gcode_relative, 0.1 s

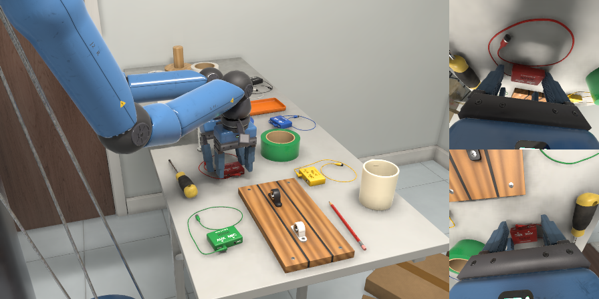R 465 40 41, 0 5 -100, -100 -8 0, 68. L 461 100 22, 4 -47 -88, 100 9 0, 80. Base. Camera 156 -890 625, 26 84 -48, 95 -30 -1

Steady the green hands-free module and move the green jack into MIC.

T1 G91 G1 X0.2 Y-1.0 Z10.9
T2 G91 G1 X0.1 Y-1.0 Z11.8
